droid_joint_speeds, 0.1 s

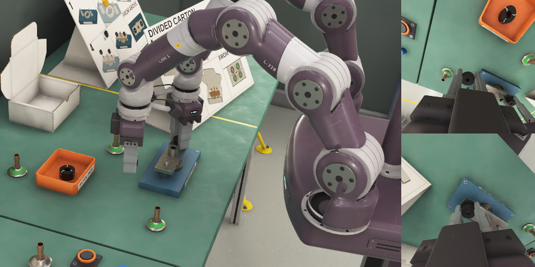R joints -2 18 37 101 0 25 145, 403 -175 64, 0 0 -100, -61 80 0, 29. L joints -21 34 21 79 -1 46 31, 486 23 111, 0 1 -100, 15 -99 -1, 28. Torso joints 703. Base. Camera 276 1213 948, 5 -85 -52, -98 -13 12

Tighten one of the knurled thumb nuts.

[0.00, -0.03, 0.02, 0.03, 0.00, -0.05, 0.93, 1.00, 0.00, 0.00, 0.00, 0.00, 0.00, 0.00, 0.00, 0.80, 0.000, 0.000, 0.000, 0.00]
